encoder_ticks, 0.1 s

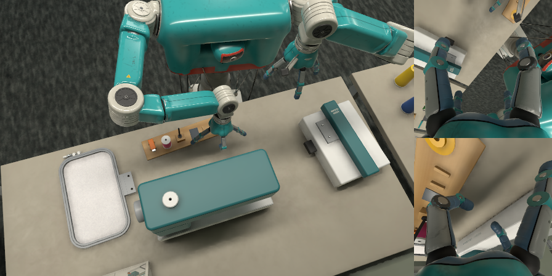R joints 94 32 -85 114 -103 83 -84, 392 -50 68, 22 -6 -97, 97 11 21, 44, tips 0 -29 111, 96 0 109, 0 29 111, -96 0 108. L joints 104 55 -46 115 -56 112 4, 319 154 348, 0 0 -100, 0 -100 0, 126, tips 0 73 123, 73 0 123, 0 -73 123, -73 0 123. Torso joints 347. Base. Camera 775 -164 1066, -37 7 -93, 12 99 2
3115,2415,1079,3344,876,2994,1098,44,0,-29,111,96,0,109,0,29,111,-96,0,108,3230,2669,1523,3352,1407,3323,2091,126,0,73,123,73,0,123,0,-73,123,-73,0,123,347,0,0,2048

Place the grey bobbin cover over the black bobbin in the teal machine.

3099,2444,1095,3363,902,2995,1271,44,0,-29,111,96,0,109,0,29,111,-95,0,109,3231,2669,1523,3351,1408,3324,2091,126,0,73,123,73,0,123,0,-73,123,-73,0,123,347,0,0,2048
